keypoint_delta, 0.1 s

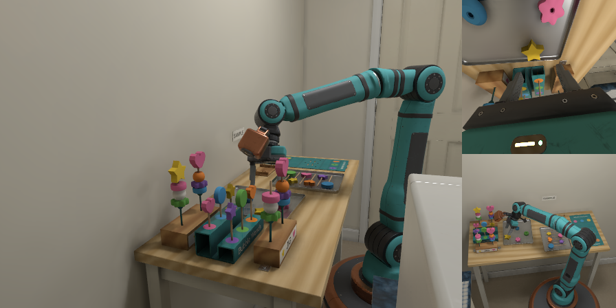R 91 319 905, -11 90 -42, 96 -1 -27, 67. Camera 413, -1 23 97, 100 4 0

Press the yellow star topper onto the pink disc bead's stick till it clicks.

R508550517476482487468483464
